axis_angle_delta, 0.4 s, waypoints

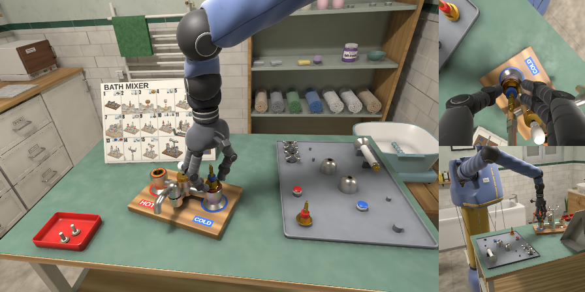R 727 -20 116, 1 0 -100, -11 99 0, 35, tips 0 -29 177, 15 28 178, -15 28 178. Base. Camera 227 148 552, 78 -31 -54, -40 -92 -6

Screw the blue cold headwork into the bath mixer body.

position: 0.0 -0.1 0.0; rotation: 0.00 0.00 1.00 45.0; gripper: 3.4; thumb: 0.0 0.0 0.0; index: 0.0 0.0 0.0; middle: 0.0 0.1 0.0
base: 0.0 0.0 0.0
